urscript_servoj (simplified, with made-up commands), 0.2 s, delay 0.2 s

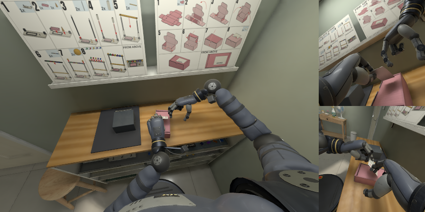R joints 32 45 -27 103 97 -82 -27, 443 -163 949, -30 25 -92, 36 92 14, 62, tips 15 8 124, 24 85 125, 7 86 125, -10 40 66, -21 39 59. L joints -4 0 -56 112 -81 -54 75, 452 -61 948, 82 -11 -56, -57 -8 -82, 0, tips 16 -39 124, 17 -51 125, 6 -44 68, -10 -41 61, -22 -40 55. Torso joints 713. Base. Head -9 49. Camera 128 -11 1422, 65 -10 -75, -15 -99 0
right: servoj([0.5580, 0.7775, -0.4794, 1.8023, 1.6893, -1.4381, -0.4783])
right: rq_move(90)
right: set_thumb([0.015, 0.008, 0.124])
right: set_index([0.024, 0.085, 0.125])
right: set_middle([0.007, 0.086, 0.125])
right: set_ring([-0.010, 0.040, 0.066])
right: set_little([-0.021, 0.039, 0.059])
left: servoj([-0.0622, 0.0045, -0.9698, 1.9575, -1.4165, -0.9416, 1.3015])
left: rq_move(255)
left: set_thumb([0.016, -0.039, 0.124])
left: set_index([0.017, -0.051, 0.125])
left: set_middle([0.006, -0.044, 0.068])
left: set_ring([-0.010, -0.041, 0.061])
left: set_little([-0.022, -0.040, 0.055])
set_torso([0.713])
set_base([0.000, 0.000, 0.0000])
set_head([-0.1518, 0.8517])

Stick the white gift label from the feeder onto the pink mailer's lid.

right: servoj([0.5580, 0.7630, -0.4906, 1.7952, 1.6741, -1.4285, -0.4758])
left: servoj([-0.0690, 0.0172, -0.9721, 1.9293, -1.4450, -0.9380, 1.3526])
left: rq_move(254)
left: set_thumb([0.016, -0.042, 0.123])
left: set_index([0.017, -0.049, 0.124])
left: set_little([-0.021, -0.040, 0.054])
set_base([0.000, 0.000, 0.0001])
set_head([-0.1496, 0.8502])
